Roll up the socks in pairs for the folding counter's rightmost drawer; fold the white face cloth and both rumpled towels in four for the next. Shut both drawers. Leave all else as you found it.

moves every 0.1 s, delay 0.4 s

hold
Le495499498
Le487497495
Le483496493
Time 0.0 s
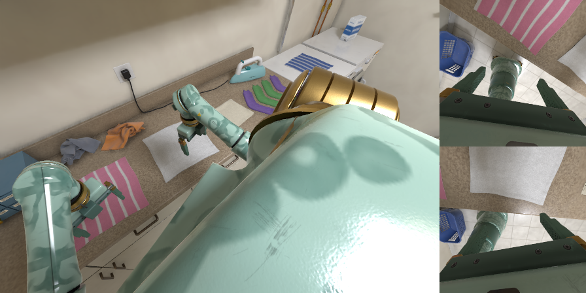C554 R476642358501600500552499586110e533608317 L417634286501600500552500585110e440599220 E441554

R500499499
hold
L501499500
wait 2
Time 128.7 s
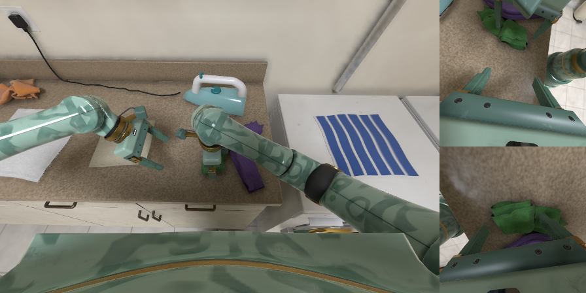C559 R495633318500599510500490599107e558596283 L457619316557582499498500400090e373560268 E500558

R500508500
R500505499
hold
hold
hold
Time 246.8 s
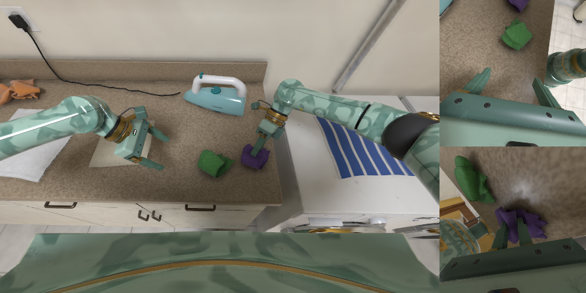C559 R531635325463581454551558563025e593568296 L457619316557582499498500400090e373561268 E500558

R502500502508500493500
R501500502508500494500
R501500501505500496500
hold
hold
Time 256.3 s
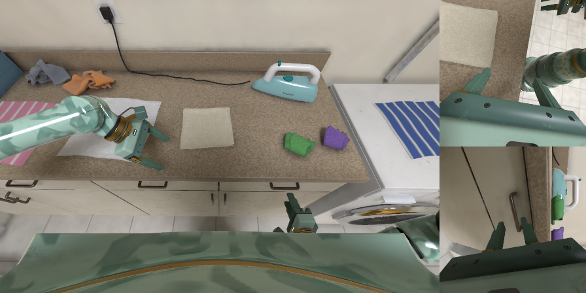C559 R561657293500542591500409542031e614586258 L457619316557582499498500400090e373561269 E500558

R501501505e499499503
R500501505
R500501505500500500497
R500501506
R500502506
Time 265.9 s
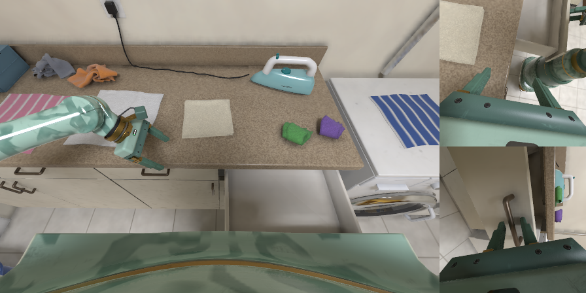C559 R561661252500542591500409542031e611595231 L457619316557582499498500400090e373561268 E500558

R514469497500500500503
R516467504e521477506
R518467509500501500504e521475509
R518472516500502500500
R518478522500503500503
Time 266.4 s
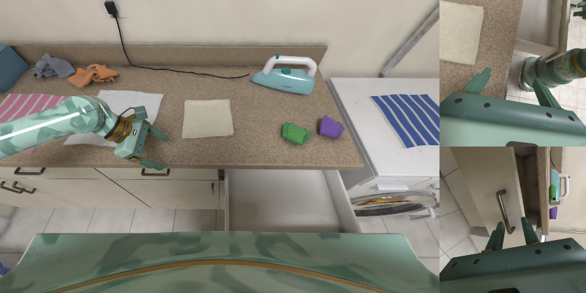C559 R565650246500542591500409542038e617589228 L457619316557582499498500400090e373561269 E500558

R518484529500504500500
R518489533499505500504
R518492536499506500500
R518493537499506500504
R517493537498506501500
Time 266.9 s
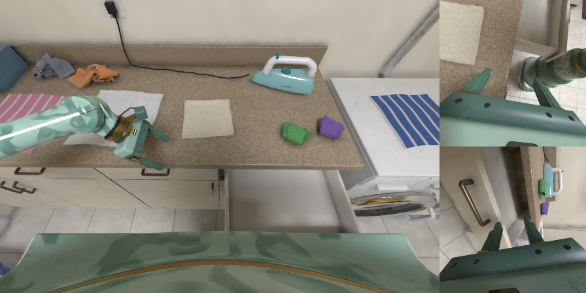C559 R574637255504544590502410544045e627575233 L457619316557582499498500400090e373561269 E500558

R517493537498506501503e508479511
R515492537497506501500e507480511
R513491537496506501503
R511490537494506501500
R510489537493507502500
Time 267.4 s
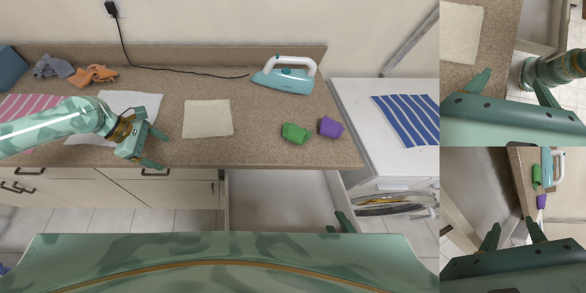C559 R584634274513547588507411546056e632564239 L457619316557582499498500400090e373561269 E500558

R509488537493507502500
R509488537493506502505
R509488537493506502500
R508488537493506502503
R508488536493507502500
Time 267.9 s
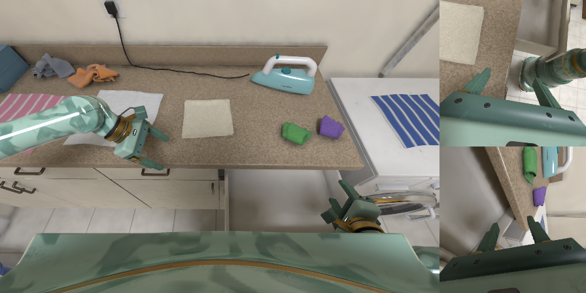C559 R590629294522556580516417554059e635555242 L457619316557582499498500400090e373560269 E500558

R508489536493507503500
R509491537493506503500
R510494537493506503504
R511497536492505503500e495498520
R512501536491505504500
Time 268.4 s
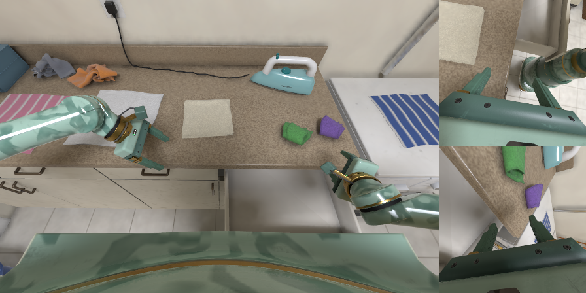C559 R595623313528567569526425561067e635551247 L457619316557582499498500400090e373560269 E500558

R513504536492505504500
R513506536492505505504
R512505534492505505500
R511504531493504504500
R509503523495503503500
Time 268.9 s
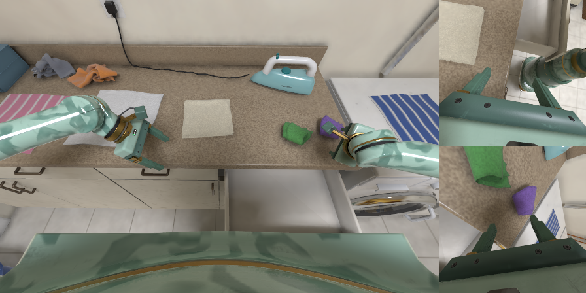C559 R601623333530578556537437568071e633551257 L457619316557582499498500400090e373560268 E500558

R506502516496502502500
R503501508
hold
hold
hold
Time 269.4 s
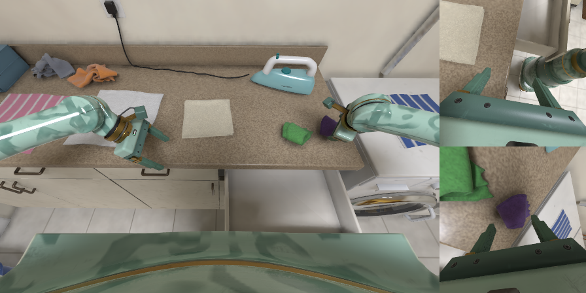C559 R606625347527585544546448572075e628552266 L457619316557582499498500400090e373560268 E500558

hold
hold
R501499499
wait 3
R500502500
R500504500
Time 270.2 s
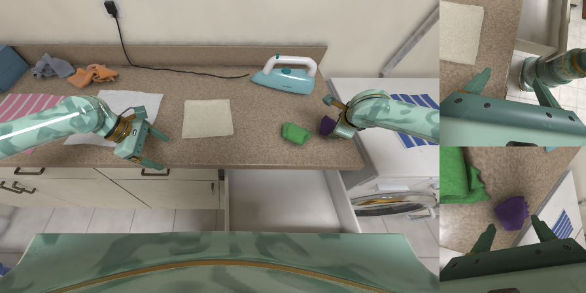C559 R607625347528586544546448572075e628552267 L457619316557582499498500400090e373560268 E500558

R501507501
R502508502499500501500
R503510502
R502511502
R502511502
R502509502
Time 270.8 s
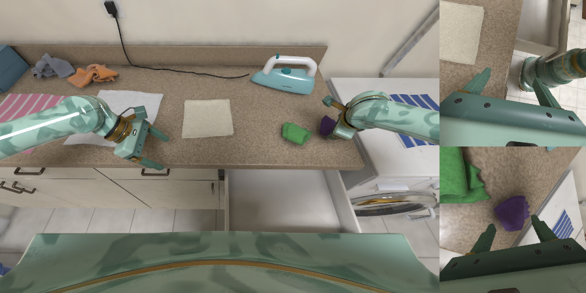C559 R607628348527586544546448573075e628553268 L457619316557582499498500400090e373560269 E500558

R502507501499500500500
R501505500
hold
R500500500
hold
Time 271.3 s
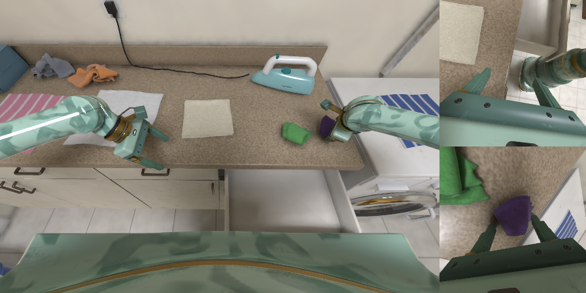C559 R608633349527586543546449573075e626555269 L457619316557582499498500400090e373560268 E500558

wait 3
R499499500
hold
R500499500
hold
hold
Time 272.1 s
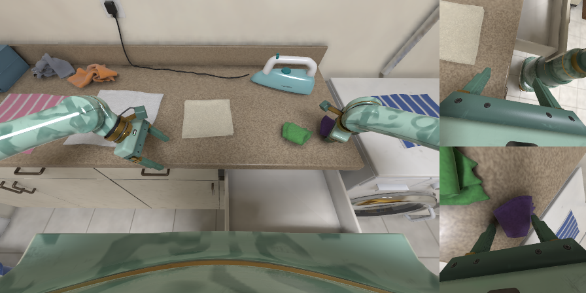C559 R608634349527587542546450573075e626556269 L457619316557582499498500400090e373560269 E500558

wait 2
R500500500500501500495
R501501500501501501488
R501502499
R501502499500500500493
hold
R499501500500500500490
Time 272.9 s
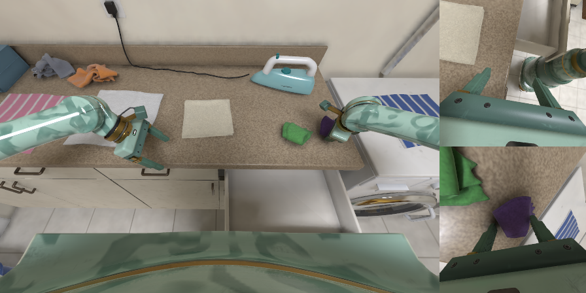C559 R608634349527587542547450573063e626556269 L457619316557582499498500400090e373560268 E500558

R500502500500500500490
R500502500500500500495
R500502500
R500502500500500500490
hold
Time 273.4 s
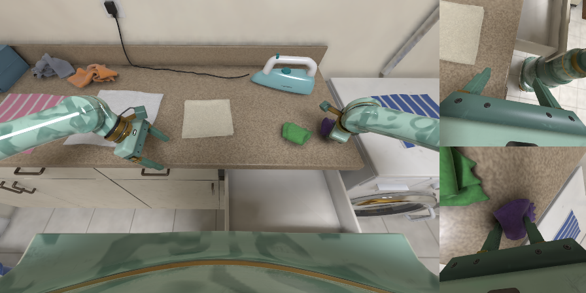C559 R609635349527587542547450573046e626556269 L457619316557582499498500400090e373560268 E500558

R501501500500500500494
R501502500
R500502499500500500492
R500502499
R500502500500500500493
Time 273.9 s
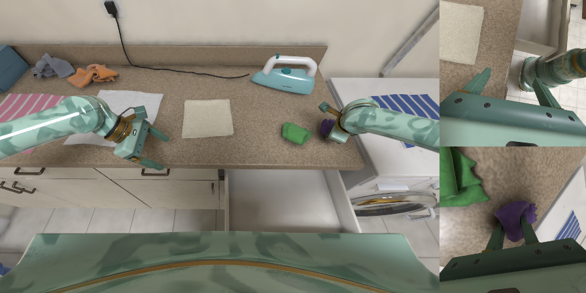C559 R609636350527587542547450573028e626557269 L457619316557582499498500400090e373560269 E500558

R500503500
R500503500
hold
hold
hold
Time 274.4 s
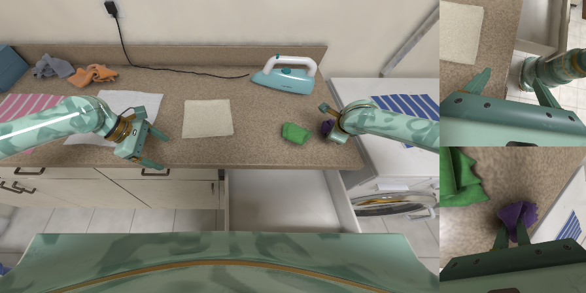C559 R609637350527587542547450573016e625557270 L457619316557582499498500400090e373560269 E500558

R500498500499500501500
R500494500498501501500
R500489500496502502500
R500484500495502503500
R500480500494503504500e501487504
R499480498494504504500
R497481496494505504500
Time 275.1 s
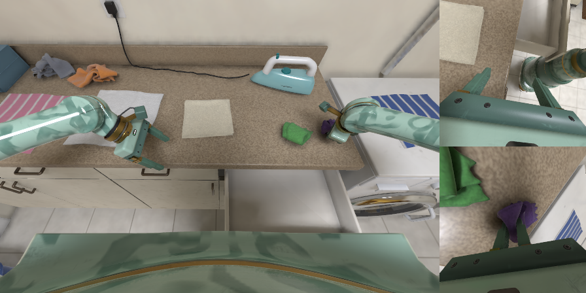C559 R609635349526588540549453573016e625556270 L457619316557582499498500400090e373560268 E500558

R495483493494506504500
R492484490495507504500
R490486486495508504500
R489487484495509504500
R489488484496510504500
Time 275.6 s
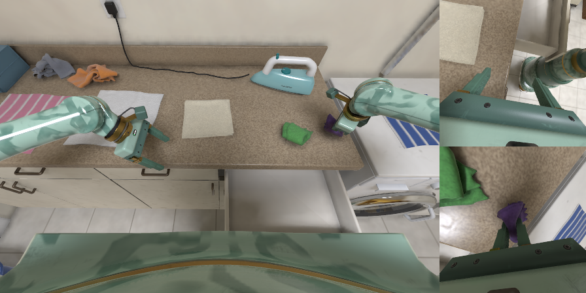C559 R608625348522593529557464574016e626551271 L457619316557582499498500400090e373561269 E500558

R489488485496510504500
R489488484495509504500
R489488485495509504500
R489489486496508504500
R492492490497507503500
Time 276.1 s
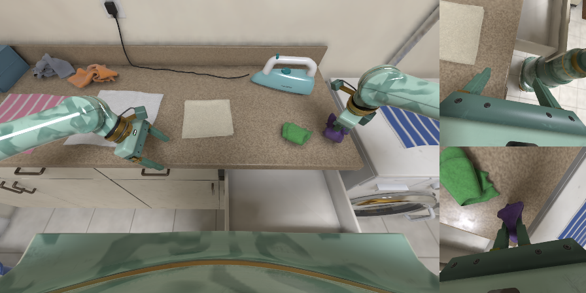C559 R602619341519596518571474565015e627548270 L457619316557582499498500400090e373561269 E500558

R495494493498505502500
R497497496
R499499498499501501500
hold
hold
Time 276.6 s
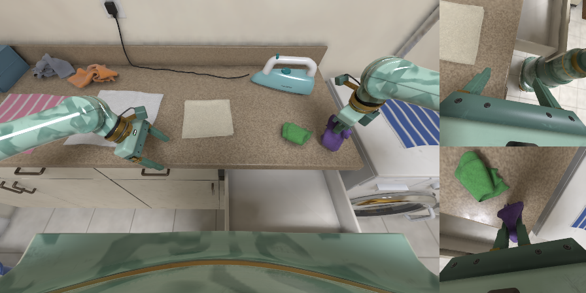C559 R597614335515598511580482557015e628546270 L457619316557582499498500400090e373561269 E500558

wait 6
R499500495500502500500
R499501490500504500500
R499503484500506500500
R498504479500509500500
R497505475500510500500
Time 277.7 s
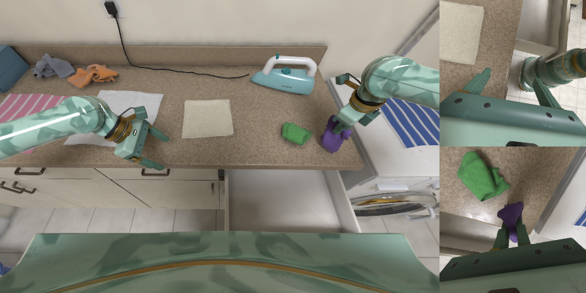C559 R597614334514599510581483556015e628545269 L457619316557582499498500400090e373561269 E500558

R497505473500511500500
R497505473500512500500
R498505473499512500500
R498505473499511500500
R497505473500511501500
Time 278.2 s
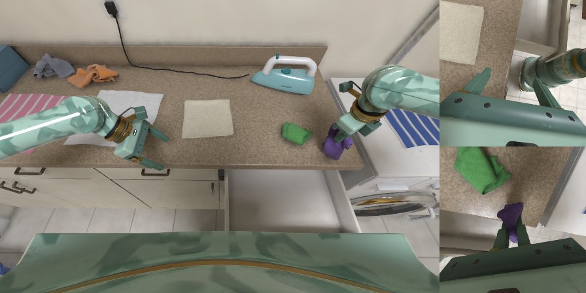C559 R596616324516598508588482544015e631545264 L457619316557582499498500400090e373561269 E500558

R497505473500512500500
R497506473499512500500
R497508475499510500500
R498510478500509500500
R499514484500507500500
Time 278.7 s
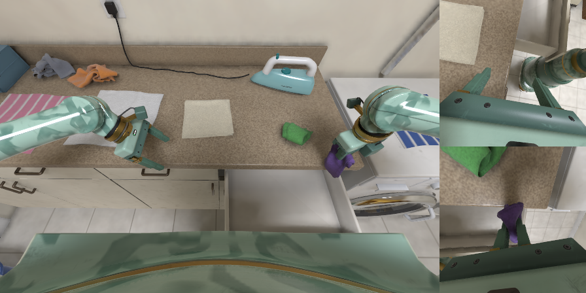C559 R594618310517598505595483525015e634545257 L457619316557582499498500400090e373561268 E500558

R499519489500505501500
R500523493500503500500
R500525496500502500500
R499526497500502500500
R500527497500502500500
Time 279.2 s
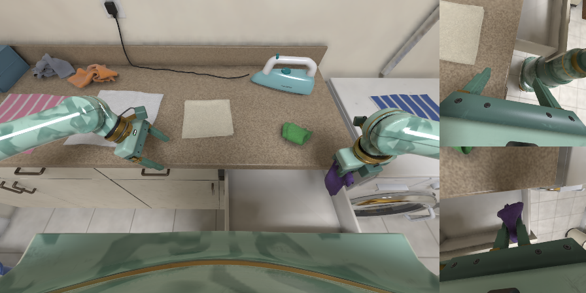C559 R593624300518598502598482509015e634546254 L457619316557582499498500400090e373561269 E500558

R500526498500502500500e496508508
R500526498
R499526498500501501500
R500526497500502501500
R500526497501502500500
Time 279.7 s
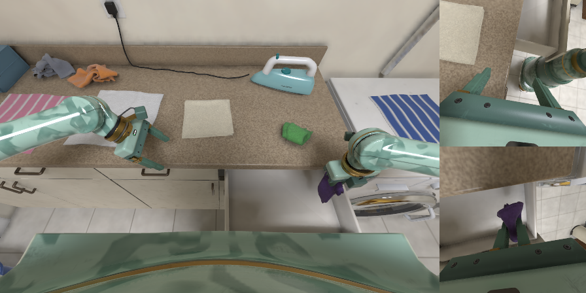C559 R593638297518598501598482505015e633551257 L457619316557582499498500400090e373561269 E500558

R500526497501502500500
R498526497
R497525498500501500500
R493523498500501500500
R488520498
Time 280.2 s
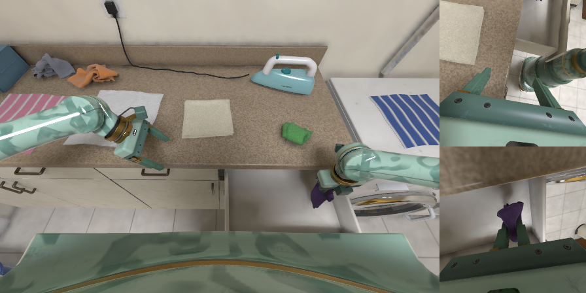C559 R593652296518598500598482502015e630557260 L457619316557582499498500400090e373561269 E500558

R484518499
R481518499500501501500
R479517500500501503500
R479516500500500504500e489511510
R479515500501500505500
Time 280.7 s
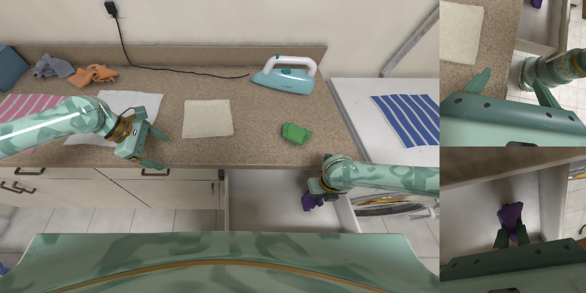C559 R589664295518598500598482501015e625565264 L457619316557582499498500400090e373561269 E500558

R480514500501500506500
R484511500500500505500
R489507499500500504500
hold
R499501499
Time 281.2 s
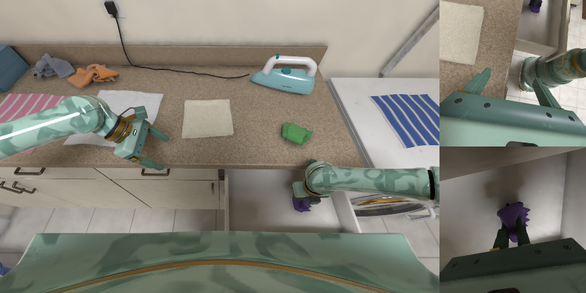C559 R578673295512599500599488500015e619572269 L457619316557582499498500400090e373560268 E500558

hold
hold
R500500500
hold
hold
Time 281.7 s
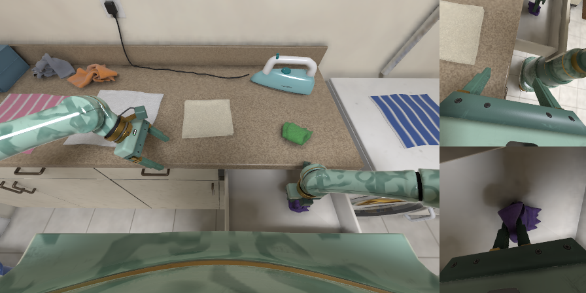C559 R575676295507600500600493500015e618573269 L457619316557582499498500400090e373560269 E500558

R501501500500500503500
R502501500500500506500
R503501500500500509500
R504501500499500512500
R506501500499500514500
R506501500500500515500
R506501500500500516500
R507502500500501516500
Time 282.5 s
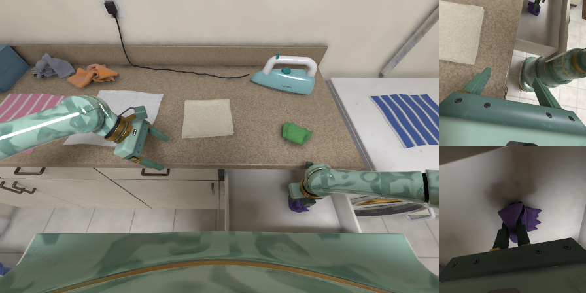C559 R576676295498600500600502500015e621571266 L457619316557582499498500400090e373561269 E500558

R507502500500501515500
R507503501501500514500
R507504500501500513500
R507504500500500512500
R506503500500500509500
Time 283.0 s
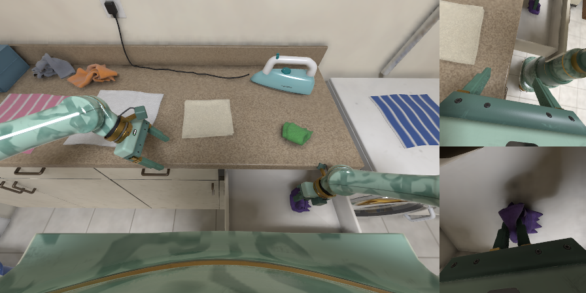C559 R579676295471596499596529499015e625568261 L457619316557582499498500400090e374561269 E500558

R504503499500500507500
R503504499
hold
hold
hold
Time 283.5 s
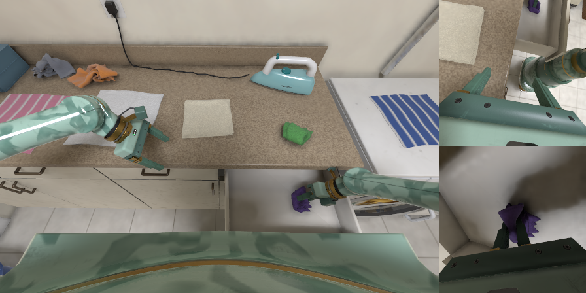C559 R581677296452588500588548500015e626570257 L457619316557582499498500400090e374561269 E500558

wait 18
R500502499500500500500
R499501498500500502500
R498499498499500503500
R497497499499500503500
R496496499500499504500
R495495498500499504500
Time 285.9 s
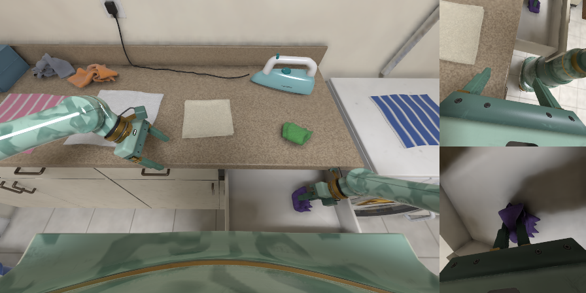C559 R581676296449586501586551500015e626571256 L457619316557582499498500400090e374561269 E500558

R495495498500500504500
R495494500500500505500
R494495499499500505500
R493496499499500505500
R493497499500500505500
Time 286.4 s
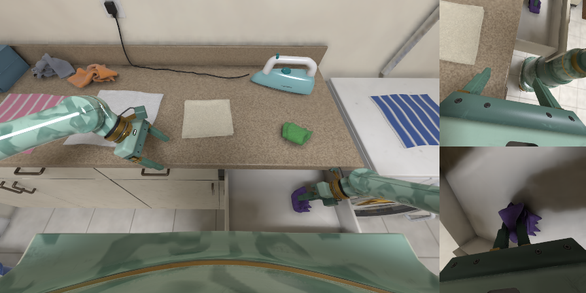C559 R579674295443582500582557500015e626571255 L457619316557582499498500400090e373560269 E500558

R494498500501500505500
R494499500500500505500
R493501500500500505500
R493501501500500505500
R495503499500500505500
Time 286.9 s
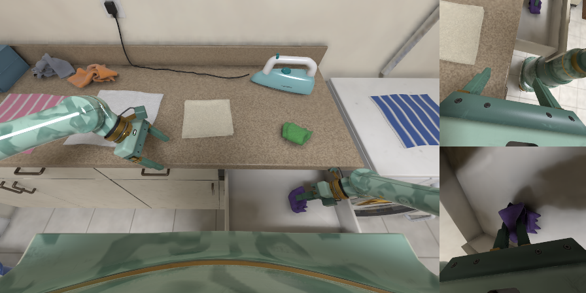C559 R576672295436577500577564500015e625572254 L457619316557582499498500400090e373560269 E500558

R498503499500500504500
R502504500500500503500
R503504500500500502500
R504504500
R505503499e497506496
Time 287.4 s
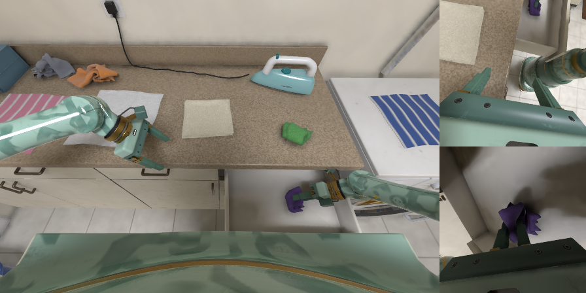C559 R574673295430571500571570500015e623576253 L457619316557582499498500400090e373560269 E500558

R505503499
R505504499
R505504500
R505503500500500501500
R504503500e497506497
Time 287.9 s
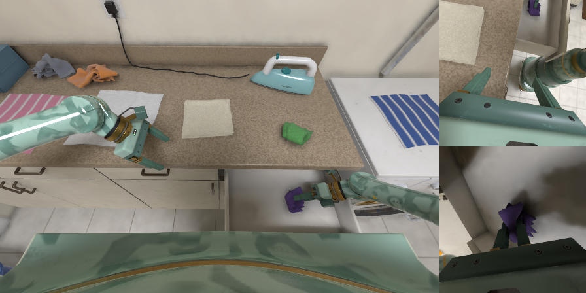C559 R576675295429570500570571500015e622579252 L457619316557582499498500400090e373561269 E500558

R503502500e498505496
hold
R501501500500500499500
hold
hold
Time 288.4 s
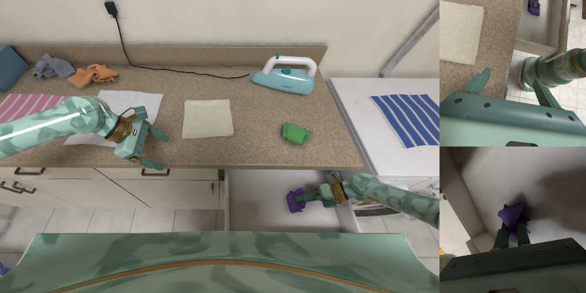C559 R578677295428569500569572500015e621581252 L457619316557582499498500400090e373561269 E500558

R502501500500500495507
R504501500500500491512
R505502500500500489500
R504504500500500489506
R505504500500500489500
